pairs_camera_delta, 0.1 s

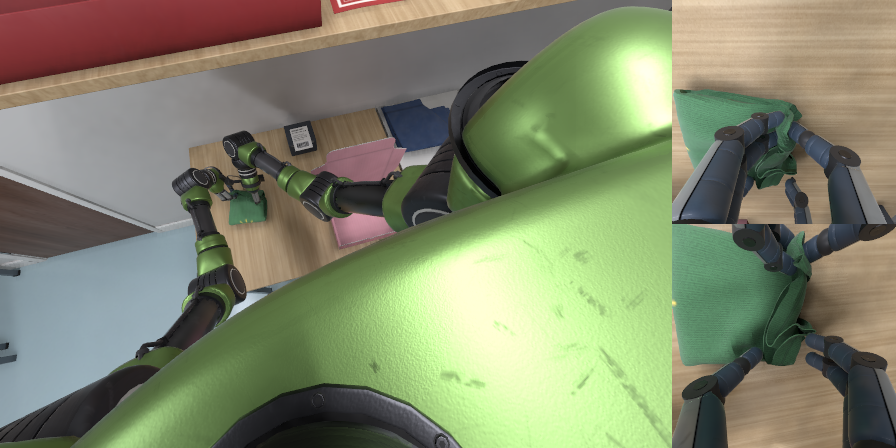R -320 -130 903, -17 22 96, -25 -95 18, 47, tips 0 -32 146, 12 31 146, -12 31 147. L -422 -124 909, 12 28 95, -17 -94 30, 1, tips 0 11 146, 12 -8 148, -12 -6 147. Base. Camera 1670, 0 -31 -95

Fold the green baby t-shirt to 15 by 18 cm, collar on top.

R: position x=+0 y=+2 z=+0 rotation rx=-2.0 ry=+0.5 rz=-0.2 grip=+1 thumb thumb_x=+0 thumb_y=+0 thumb_z=+0 index index_x=+0 index_y=+0 index_z=+0 middle middle_x=+0 middle_y=+0 middle_z=+0 | L: position x=+0 y=+0 z=+0 grip=-1 thumb thumb_x=+0 thumb_y=-27 thumb_z=-15 index index_x=+0 index_y=+22 index_z=-12 middle middle_x=+0 middle_y=+21 middle_z=-11
